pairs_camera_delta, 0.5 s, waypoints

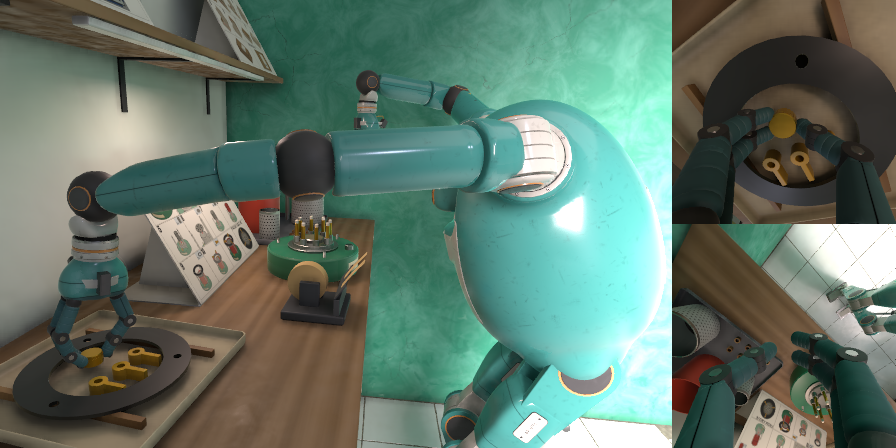R 90 -197 1342, -2 97 25, 64 20 -74, 15, tips 0 -16 145, 12 16 146, -12 15 147. L -365 191 643, -12 98 17, 67 -4 74, 21, tips 0 20 145, 12 -18 147, -12 -18 146. Base. Camera 386, 4 -97 -24

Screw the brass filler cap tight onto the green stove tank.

R: position x=+0 y=+0 z=+0 thumb thumb_x=+0 thumb_y=-1 thumb_z=+0 index index_x=+0 index_y=+0 index_z=+0 middle middle_x=+0 middle_y=+0 middle_z=+0 | L: position x=+41 y=-68 z=+37 rotation rx=+0.1 ry=-5.4 rz=-1.2 grip=-15 thumb thumb_x=+0 thumb_y=-16 thumb_z=-6 index index_x=+0 index_y=+13 index_z=-4 middle middle_x=+0 middle_y=+12 middle_z=-4 | base forward=+0 left=+0 turn_left=+0.0
